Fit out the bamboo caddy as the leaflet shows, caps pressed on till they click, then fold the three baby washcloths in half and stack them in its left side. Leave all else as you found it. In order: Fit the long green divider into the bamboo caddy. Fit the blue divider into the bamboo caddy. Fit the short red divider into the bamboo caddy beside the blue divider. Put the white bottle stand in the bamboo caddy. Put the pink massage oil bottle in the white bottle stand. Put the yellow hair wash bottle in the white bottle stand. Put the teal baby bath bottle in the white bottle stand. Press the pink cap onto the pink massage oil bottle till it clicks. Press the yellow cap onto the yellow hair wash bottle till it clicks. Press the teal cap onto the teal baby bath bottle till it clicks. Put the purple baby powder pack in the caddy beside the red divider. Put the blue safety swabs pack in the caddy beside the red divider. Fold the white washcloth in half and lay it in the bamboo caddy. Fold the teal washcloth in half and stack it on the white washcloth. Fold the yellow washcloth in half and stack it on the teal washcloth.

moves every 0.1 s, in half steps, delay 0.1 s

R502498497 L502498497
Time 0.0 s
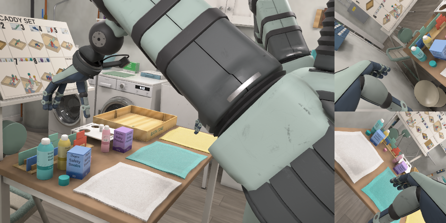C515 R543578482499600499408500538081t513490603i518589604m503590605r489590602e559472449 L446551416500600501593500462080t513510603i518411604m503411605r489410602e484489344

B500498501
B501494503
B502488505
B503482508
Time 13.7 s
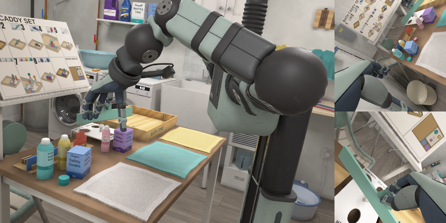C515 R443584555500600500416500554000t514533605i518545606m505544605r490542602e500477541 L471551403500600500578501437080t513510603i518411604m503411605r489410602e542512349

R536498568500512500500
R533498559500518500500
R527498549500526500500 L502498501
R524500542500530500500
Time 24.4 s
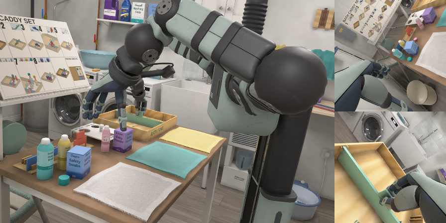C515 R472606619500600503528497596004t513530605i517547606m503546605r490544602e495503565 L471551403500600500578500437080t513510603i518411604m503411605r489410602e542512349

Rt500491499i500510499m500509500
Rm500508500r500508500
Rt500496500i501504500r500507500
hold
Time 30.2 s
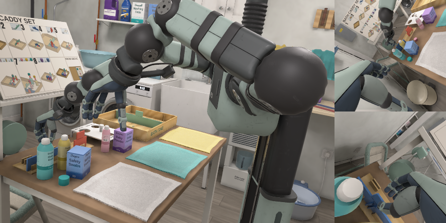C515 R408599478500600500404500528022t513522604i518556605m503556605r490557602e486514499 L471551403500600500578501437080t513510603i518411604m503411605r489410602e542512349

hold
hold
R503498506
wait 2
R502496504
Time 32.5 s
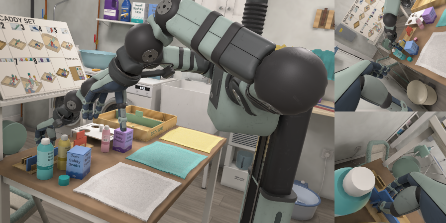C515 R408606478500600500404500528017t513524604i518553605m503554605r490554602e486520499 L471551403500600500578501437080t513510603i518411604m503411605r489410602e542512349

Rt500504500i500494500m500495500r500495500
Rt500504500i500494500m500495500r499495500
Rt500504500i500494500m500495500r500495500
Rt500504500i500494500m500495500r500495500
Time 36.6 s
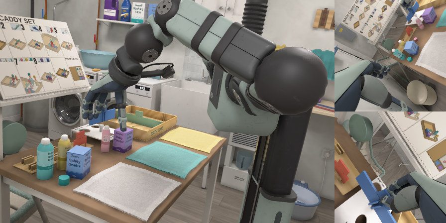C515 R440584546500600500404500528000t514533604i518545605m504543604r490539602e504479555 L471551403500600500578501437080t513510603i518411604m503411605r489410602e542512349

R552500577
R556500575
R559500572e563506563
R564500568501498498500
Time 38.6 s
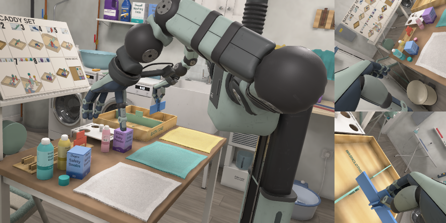C515 R495587623501600500404501526000t514533604i518545605m503543604r490539602e527484582 L471551403500600500578500437080t513510603i518411604m503411605r489410602e542512349

R510518515
R502518504
R501514498
R501510498
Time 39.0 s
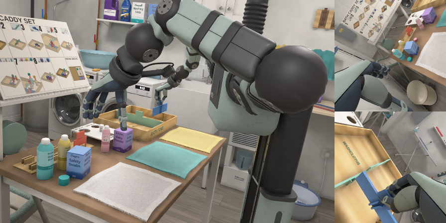C515 R498591628501600500404501526000t514533604i518545605m504543604r490540602e529488586 L471551403500600500578500437080t513510603i518411604m503411605r489410602e542512349

hold
hold
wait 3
R502498497
R501498494
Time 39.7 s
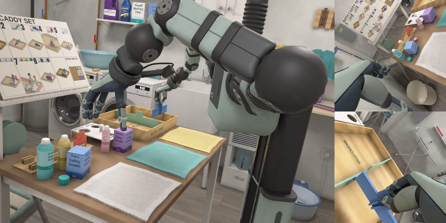C515 R498592628501600500404501527000t514533604i518545605m504543604r490540602e529489587 L471551403500600500578500437080t513510603i518411604m503411605r489410602e542512349

hold
hold
R501498498500498500500
R500500500499496502500
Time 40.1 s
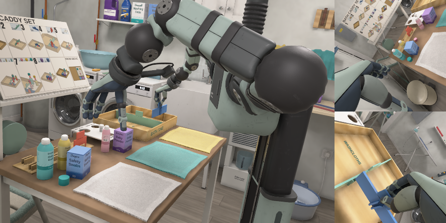C515 R497592627501600500404501527000t514533604i518545605m504543604r490540602e529489586 L471551403500600500578500437080t513510603i518411604m503411605r489410602e542512349

R499502502
R499502502499498502500
R500502500499496502500
R500502500499496502500
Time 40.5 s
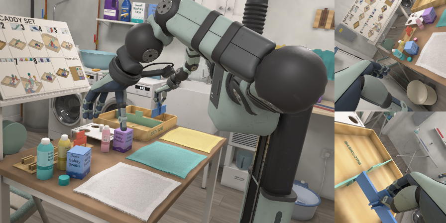C515 R497593628500600499403500525000t514533604i518545605m504543604r490540602e530490587 L471551403500600500578500437080t513510603i518411604m503411605r489410602e542512349

R500502500499498502500
R500502500499498502500
Ri497476487m500496499
hold
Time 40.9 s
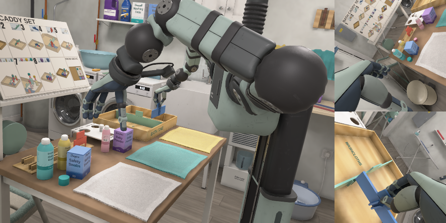C515 R496594628499600498403499522000t514533604i518545605m504543604r490540602e530492588 L471551403500600500578500437080t513510603i518411604m503411605r489410602e542512349

hold
hold
R501500498
R501502498
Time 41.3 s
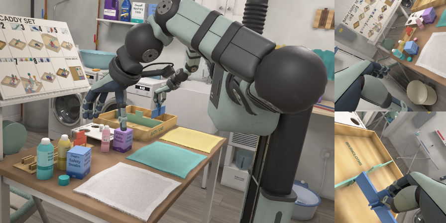C515 R496594628498600498402499522000t514533604i518545606m504543605r490540602e530492589 L471551403500600500578500437080t513510603i518411604m503411605r489410602e542512349

R501506498497500501500
R501508498
R503508499500500500500
R503508499t499532481i497476486
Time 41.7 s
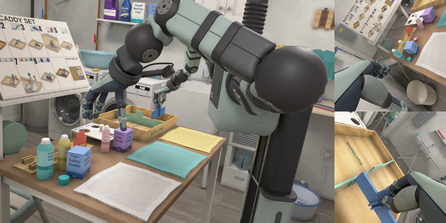C515 R496595628498600497402499522000t514533604i518545606m504543605r490540602e531493589 L471551403500600500578500437080t513510603i518411604m503411605r489410602e542512349

R502508497
R501508498
R503508499
R503508499
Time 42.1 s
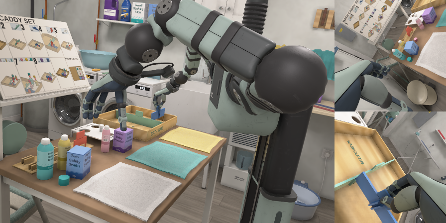C515 R496597628498600497402499522000t513533604i518545606m504543605r490540602e531495590 L471551403500600500578500437080t513510603i518411604m503411605r489410602e542512349

R503508499
R501508498
R501508498
R503508499
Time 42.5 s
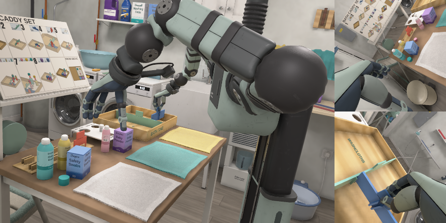C515 R496600628498600497403499522000t513533604i518545606m504543605r490540602e531496591 L471551403500600500578500437080t513510603i518411604m503411605r489410602e542512349

R503508499
R503508499
R503508499
R501508498
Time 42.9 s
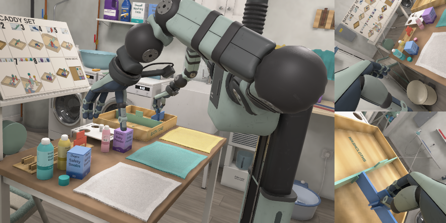C515 R496602628498600497403499522000t513533604i518545606m504543605r490540602e531498592 L471551403500600500578500437080t513510603i518411604m503411605r489410602e542512349

R501508498
R501508498
R503508499
R503508499
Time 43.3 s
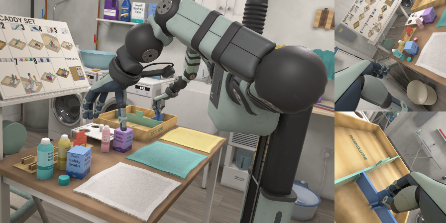C515 R496604628498600497403499522000t513533604i518545606m504543605r490540602e531500593 L471551403500600500578500437080t513510603i518411604m503411605r489410602e542512349

R501506498
R501504498
R504506498
hold
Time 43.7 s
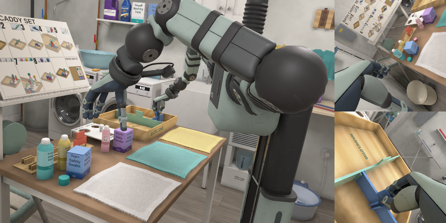C515 R496605628498600497402499522000t513533604i518545606m504543605r490540602e531501593 L471551403500600500578500437080t513510603i518411604m503411605r489410602e542512349

hold
R500500500500500500500
hold
hold
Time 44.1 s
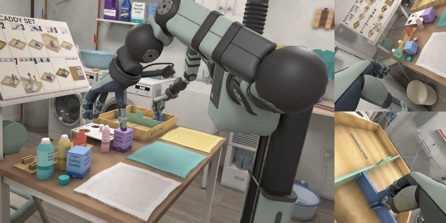C515 R496605628498600498402499522000t513533604i518545606m504543605r490540602e531501593 L471551403500600500578500437080t513510603i518411604m503411605r489410602e542512349

hold
R503498499
hold
hold
hold
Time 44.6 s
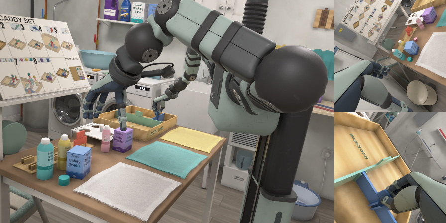C515 R496605628498600498403499522000t513533604i518545606m504543605r490540602e531501593 L471551403500600500578500437080t513510603i518411604m503411605r489410602e542512349

Rt499524488i498482491m500497498r501495497
Rt499507498i499495498m500499500r500499499
Rt500499500i500501500m500501500r500501500
hold
R501500498i500501500m500501500r500501500
Rt499500500m500501500r500501500
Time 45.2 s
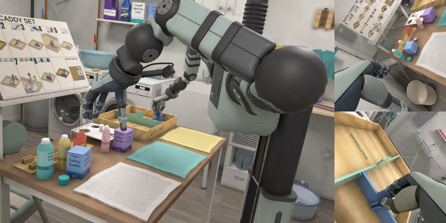C515 R496605628498600498402499522003t514530604i518547606m504544605r490541602e531501593 L471551403500600500578500437080t513510603i518411604m503411605r489410602e542512349

Rt499497500i500503500m500504500r500503500
Rt499493500i500508499m500508500r500509500
Rt499489500i500511499m500511500r500515501
Rt500493500i500507499r500512500
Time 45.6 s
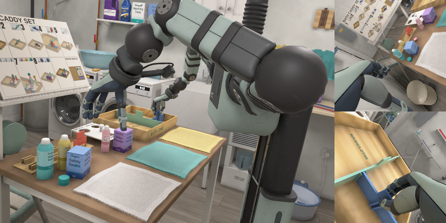C515 R496605628498600498402499522012t513526604i518551605m504550605r490547602e531501593 L471551403500600500578500437080t513510603i518411604m503411605r489410602e542512349

Rt500498500i500503500m499505500
hold
hold
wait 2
R503492499
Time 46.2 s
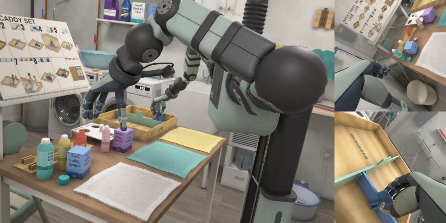C515 R496605628498600498402499522022t513522604i518557605m503557605r490557602e531501593 L471551403500600500578500437080t513510603i518411604m503411605r489410602e542512349

R504486498501500498500
R504474498
R502464497501500498500
R498456492503502499500
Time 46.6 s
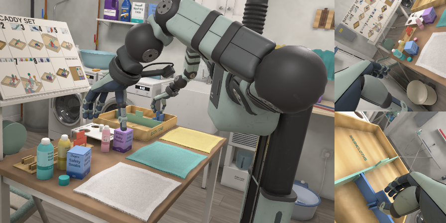C515 R496602628499600498402500522022t513522604i518557605m503557605r490557602e530498592 L471551403500600500578500437080t513510603i518411604m503411605r489410602e542512349

R489456484503502499500
R470468464
R455484443
R446492433
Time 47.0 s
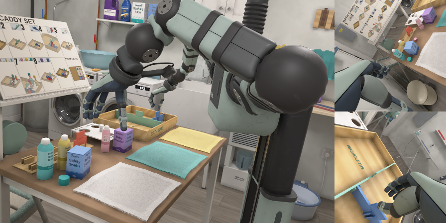C515 R492594622500600499403500523022t513522604i518557605m503557605r490557602e527490586 L471551403500600500578500437080t513510603i518411604m503411605r489410602e542512349

R445496432
R445496432
R446496433
R446496433500500500500
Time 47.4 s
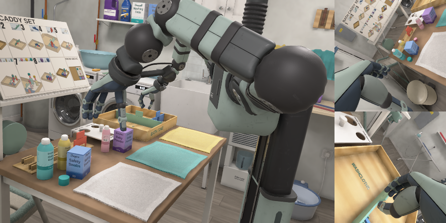C515 R479593607500600499403500523022t513522604i518557605m503557605r490557602e519485579 L471551403500600500578500437080t513510603i518411604m503411605r489410602e542512349

R446496433
R445496432
R445498432500502500500
R446498433
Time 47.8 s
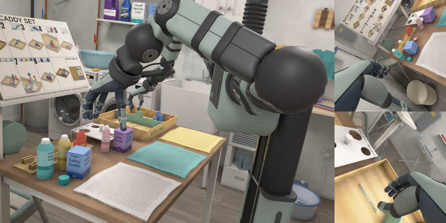C515 R467593593500600500403500523022t513522604i518557605m503557605r490557602e512483570 L471551403500600500578500437080t513510603i518411604m503411605r489410602e542512349

R447496432
R448496430
R451498429
R454498429
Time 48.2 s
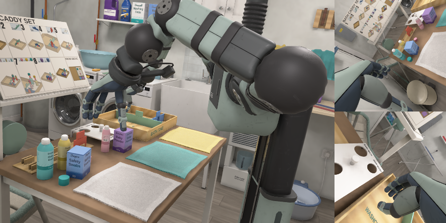C515 R455593578501600500403501524022t513522604i518557605m503557605r490557602e504481559 L471551403500600500578500437080t513510603i518411604m503411605r489410602e542512349

R455498427
R455498427
R458498426
R460498425
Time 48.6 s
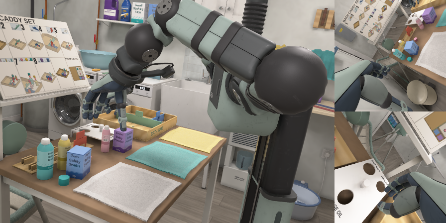C515 R445593562501600500403501524022t513522604i518557605m503557605r490557602e498481546 L471551403500600500578500437080t513510603i518411604m503411605r489410602e542512349

R461498424
R465500421
R467500422499502502500
R467500422
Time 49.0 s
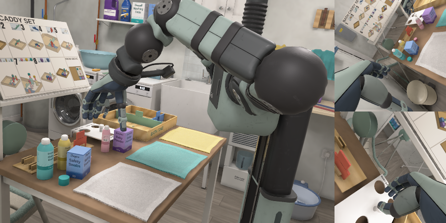C515 R436593545501600500403501524022t513522604i518557605m503557605r490557602e494483533 L471551403500600500578500437080t513510603i518411604m503411605r489410602e542512349

R468500421
R468500421
R469502423
R473508433
